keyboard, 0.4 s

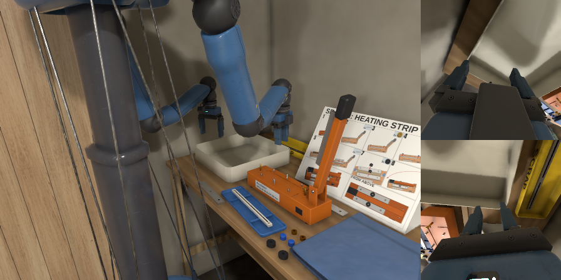R 266 452 1187, 0 100 0, 72 0 70, 40. L -29 436 1315, 0 100 0, 81 0 -59, 94. Base. Camera 1347, -3 34 94, 100 8 0

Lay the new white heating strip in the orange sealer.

B -52 24 -10.8
